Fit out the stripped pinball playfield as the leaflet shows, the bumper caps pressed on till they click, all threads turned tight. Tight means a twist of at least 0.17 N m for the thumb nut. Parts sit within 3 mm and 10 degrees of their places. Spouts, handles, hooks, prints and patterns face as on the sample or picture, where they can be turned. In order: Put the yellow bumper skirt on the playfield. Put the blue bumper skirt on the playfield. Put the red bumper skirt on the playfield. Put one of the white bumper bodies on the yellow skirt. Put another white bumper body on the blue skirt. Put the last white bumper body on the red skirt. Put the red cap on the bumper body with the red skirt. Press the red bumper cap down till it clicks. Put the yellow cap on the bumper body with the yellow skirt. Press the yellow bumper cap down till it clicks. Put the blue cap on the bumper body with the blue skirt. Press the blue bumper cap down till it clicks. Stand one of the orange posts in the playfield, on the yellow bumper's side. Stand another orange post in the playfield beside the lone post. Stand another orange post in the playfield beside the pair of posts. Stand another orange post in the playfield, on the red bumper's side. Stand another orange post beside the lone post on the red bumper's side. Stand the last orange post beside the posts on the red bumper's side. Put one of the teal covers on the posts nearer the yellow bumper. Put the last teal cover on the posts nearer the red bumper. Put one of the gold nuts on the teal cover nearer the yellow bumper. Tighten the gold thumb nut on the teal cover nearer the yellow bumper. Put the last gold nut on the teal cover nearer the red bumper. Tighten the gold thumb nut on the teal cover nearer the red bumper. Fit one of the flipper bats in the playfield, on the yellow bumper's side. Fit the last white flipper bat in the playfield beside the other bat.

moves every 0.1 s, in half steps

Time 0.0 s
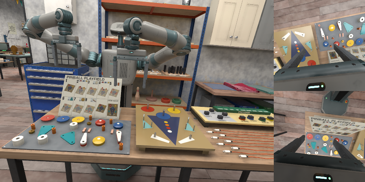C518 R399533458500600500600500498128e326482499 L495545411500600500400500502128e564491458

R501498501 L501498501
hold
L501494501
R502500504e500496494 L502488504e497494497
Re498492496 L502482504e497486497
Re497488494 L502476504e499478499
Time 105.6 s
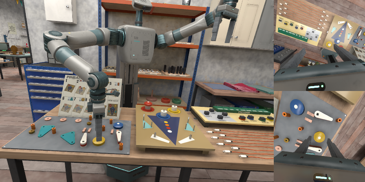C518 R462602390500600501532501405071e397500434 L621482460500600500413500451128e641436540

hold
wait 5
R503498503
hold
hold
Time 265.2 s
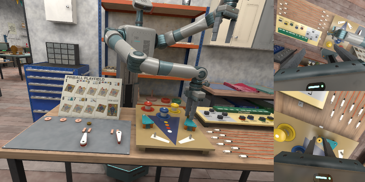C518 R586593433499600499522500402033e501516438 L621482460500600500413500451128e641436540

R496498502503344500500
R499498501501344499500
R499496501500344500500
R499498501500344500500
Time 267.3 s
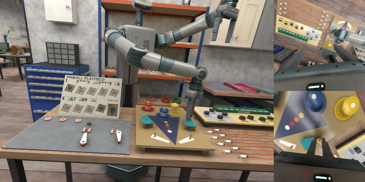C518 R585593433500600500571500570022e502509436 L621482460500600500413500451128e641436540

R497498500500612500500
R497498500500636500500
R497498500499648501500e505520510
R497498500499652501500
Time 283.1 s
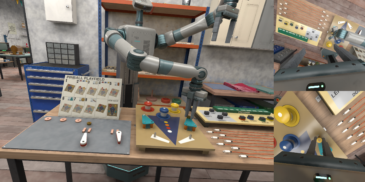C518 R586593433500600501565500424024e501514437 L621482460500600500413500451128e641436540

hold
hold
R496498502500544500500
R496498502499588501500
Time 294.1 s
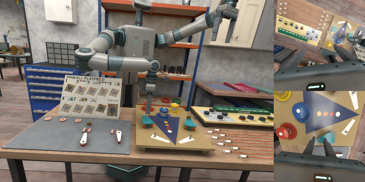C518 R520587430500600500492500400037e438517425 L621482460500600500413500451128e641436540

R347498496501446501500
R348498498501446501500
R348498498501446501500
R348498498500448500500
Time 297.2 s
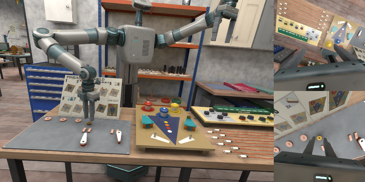C518 R438603427499600500585500448037e369496456 L621482460500600500413500451128e641436540

hold
R500514503
R500528503499500499500
R500540503
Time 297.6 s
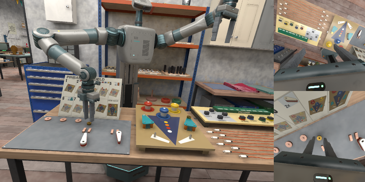C518 R438605427499600500585500448037e370496456 L621482460500600500413500451128e641436540

R500542503
R499534501
R500524503
hold
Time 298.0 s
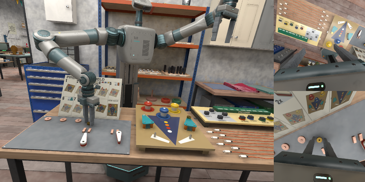C518 R438611427500600500585500448037e371499455 L621482460500600500413500451128e641436540

R500504503
hold
hold
R501498501500500500463
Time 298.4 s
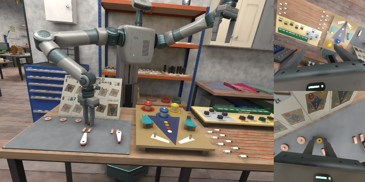C518 R438612427500600500585500448037e371499455 L621482460500600500413500451128e641436540

hold
hold
hold
R500494503
R500478503500498500500
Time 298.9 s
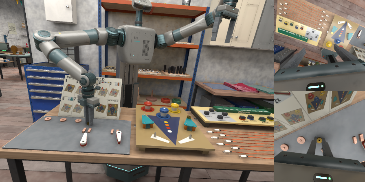C518 R438612427500600500585500448022e371499455 L621482460500600500413500451128e641436540

R503456503500492500500
R510428504500482500500
R521408503500472500500
R540398504500464500500
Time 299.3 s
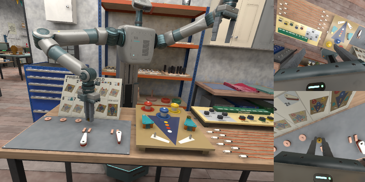C518 R439603427500600499589500454022e369496456 L620482460500600500413500451128e641436540

R561398507500460500500
R584410509500456500500
R605426509501454501500
R621444510501452501500e581526425
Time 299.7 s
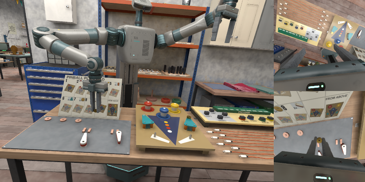C518 R450589427500600500597499475022e373495452 L620482460500600500413500451128e641436540

R634460510501450501500e598532416
R642474510500450500500e612530412
R648484512500448500500e625534413
R649492514499448499500
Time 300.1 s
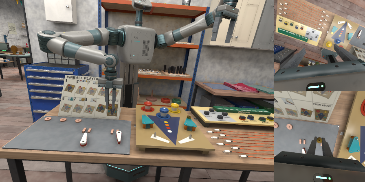C518 R471584429500600500600500502022e389500439 L621482460500600500413500451128e641436540

R649496514499448499500
R649498514499450499500
R645498513500450500500
R638500512500452500500
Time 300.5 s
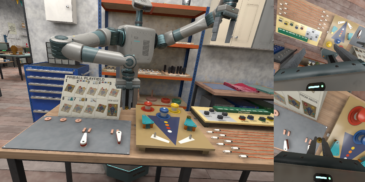C518 R494584431500600500596500529022e410506429 L621482460500600500413500451128e641436540

R629502509500456500500
R617506511499460499500
R600512509499466499500
R568518508499476499500
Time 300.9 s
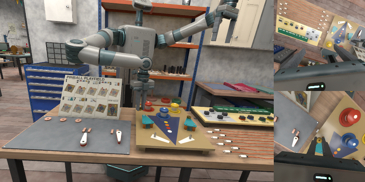C518 R511585432499600500588500548022e429509424 L621482460500600500413500451128e641436540

R538522505499486499500
R516520503
hold
R499506501
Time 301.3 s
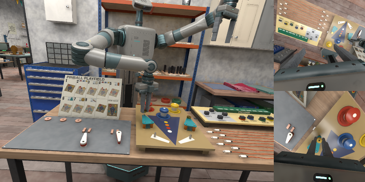C518 R518588433500600500584500555022e434511423 L621482460500600500413500451128e641436540

R499502501
hold
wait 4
R497498500
hold
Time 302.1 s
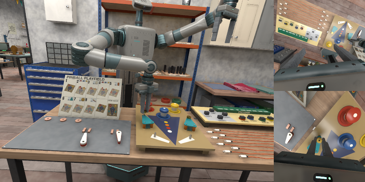C518 R518589433500600500584500555022e434511424 L621482460500600500413500451128e641436540

hold
hold
R499504501500498500500
R499510501
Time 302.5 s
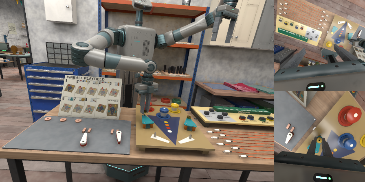C518 R518589432500600500584500555022e434511424 L621482460500600500413500451128e641436540

R500514503
R500516503
R499516501
R499514501
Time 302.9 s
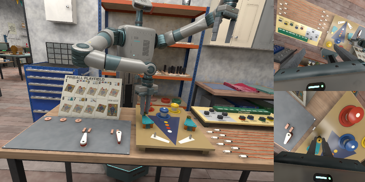C518 R518592432500600500583500555022e434512424 L621482460500600500413500451128e641436540

R499510501
R499504501500500500500
R499502501
hold
hold
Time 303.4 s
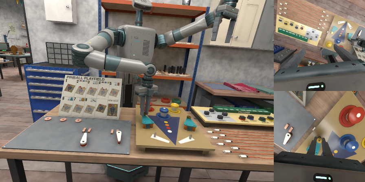C518 R518593432500600500583500556022e434513424 L621482460500600500413500451128e641436540

R499502501500540500500
R499502501500582500500
R499502501500620500500e499522507
R499502501500640500500
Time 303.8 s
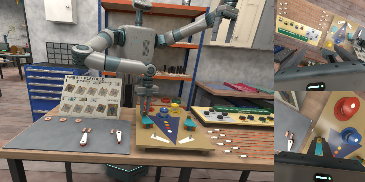C518 R518593432500600500594500535022e434515425 L621482460500600500413500451128e641436540

R499502501500650500500
R499502501500656500500
R499502501500658500500
R499502501500658500500
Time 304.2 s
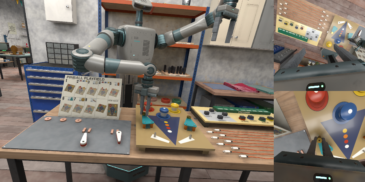C518 R518593432500600500586500450022e433519426 L621482460500600500413500451128e641436540

R499502501500658500500
R499502501499656501500
R499502501499656501500
R499502501499658501500
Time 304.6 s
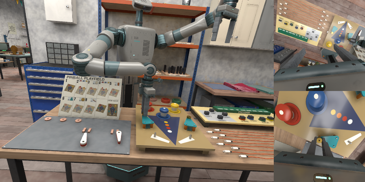C518 R518593432500600500521500402022e433525429 L621482460500600500413500451128e641436540

R497502503499658501500
R497502503500658500500
R497502503500658500500
R497502503500658500500
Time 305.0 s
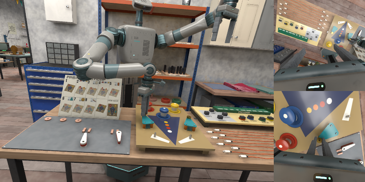C518 R518593432500600500442500418022e433531432 L621482460500600500413500451128e641436540

R497502503501658501500
R497502503501656501500
R497502503501656501500
R497502503501656501500
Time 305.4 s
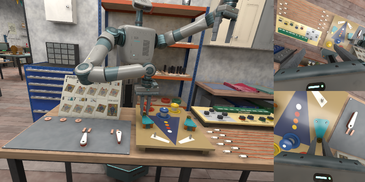C518 R518593432500600500401500487022e434538436 L621482460500600500413500451128e641436540

R497502503501658501500
R497502503501658501500e514540526
R499502504500652500500e506508505
R499502504500640500500e503492494
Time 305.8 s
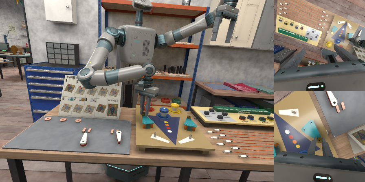C518 R518593432500600500424500564022e435544440 L621482460500600500413500451128e641436540

R499502504500600500500
R499502501501560501500
hold
hold
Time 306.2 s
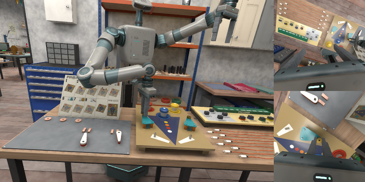C518 R518593432500600500456500590022e435543439 L621482460500600500413500451128e641436540

hold
hold
R499502501500500500511
hold
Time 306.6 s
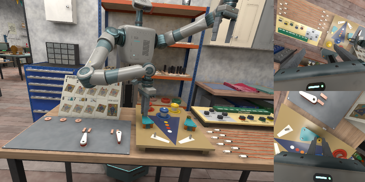C518 R518593432500600500459500591025e435543439 L621482460500600500413500451128e641436540

hold
R499498504
R499496504500494500500
R499496504500464500500
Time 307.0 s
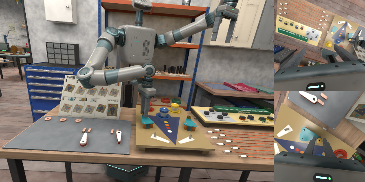C518 R518593432500600500458500591033e435543439 L621482460500600500413500451128e641436540

R499498501500426500500
R499498501500388500500
R499498501500364500500
R499498501500352500500
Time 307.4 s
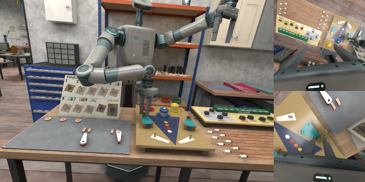C518 R518593432500600500421500561033e434539436 L621482460500600500413500451128e641436540

R499498501500348500500
R499498501500346500500
R499498501501344501500
R499498501501344501500
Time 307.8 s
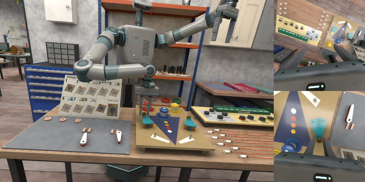C518 R518593432499600500401499485033e434532432 L621482460500600500413500451128e641436540

R499498501501344499500
R499498501501344499500
R499498501501344499500
R499498501500344500500
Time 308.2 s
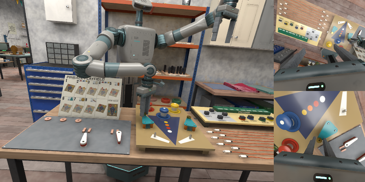C518 R518593432500600500445500417033e433526429 L621482460500600500413500451128e641436540

R499498501500344500500
R500498503500344500500e505460483
R500498503500344500500
R500498503500344500500
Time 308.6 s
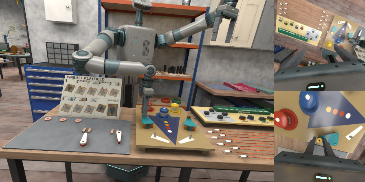C518 R518593432500600499524499403033e434520427 L621482460500600500413500451128e641436540

R499498501501344499500
R499498501501344501500
R499498501501346501500
R499498501500346500500
